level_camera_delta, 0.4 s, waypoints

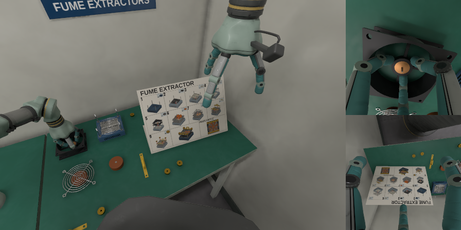R 126 217 326, 0 100 0, -99 0 17, 142, tips 0 -82 147, 71 41 147, -71 41 147. L -488 635 449, 0 100 0, 33 0 94, 37, tips 0 24 146, 24 -14 146, -24 -14 146. Base. Head 9 44. Camera 649, 0 70 72, 100 0 0

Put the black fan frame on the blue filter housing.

R499500500500500500500 L499480501500500500484t500490496i486508495m514508494 B500500500
